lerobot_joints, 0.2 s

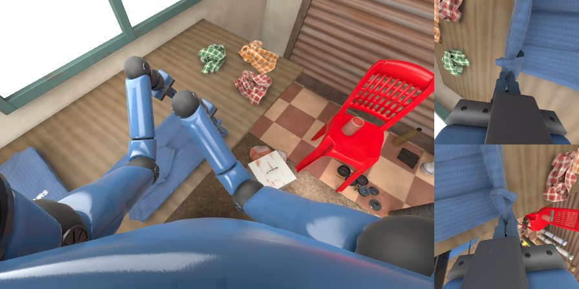R joints -42 26 97 -30 -114 -26, 521 40 932, 37 -29 -88, 71 -53 47, 8. L joints 6 28 95 19 -101 -127, 651 206 933, 37 -28 -89, -70 54 -46, 8. Torso joints 631. Base. Camera 97 2 1538, 47 2 -88, 4 -100 0
{"right_j1.pos": -41.9, "right_j2.pos": 26.3, "right_j3.pos": 97.1, "right_j4.pos": -30.5, "right_j5.pos": -114.4, "right_j6.pos": -26.1, "right_grip.pos": 8, "left_j1.pos": 6.4, "left_j2.pos": 27.9, "left_j3.pos": 94.6, "left_j4.pos": 19.2, "left_j5.pos": -101.0, "left_j6.pos": -126.5, "left_grip.pos": 9, "t1.pos": 631.4, "forward.pos": 0.0, "left.pos": 0.0, "turn_left.pos": 0.0}

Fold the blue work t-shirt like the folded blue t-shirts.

{"right_j1.pos": -41.9, "right_j2.pos": 26.2, "right_j3.pos": 97.1, "right_j4.pos": -30.6, "right_j5.pos": -114.4, "right_j6.pos": -26.1, "right_grip.pos": 8, "left_j1.pos": 6.4, "left_j2.pos": 27.8, "left_j3.pos": 94.7, "left_j4.pos": 19.2, "left_j5.pos": -101.0, "left_j6.pos": -126.5, "left_grip.pos": 7, "t1.pos": 631.4, "forward.pos": -42.5, "left.pos": 26.6, "turn_left.pos": 0.1}
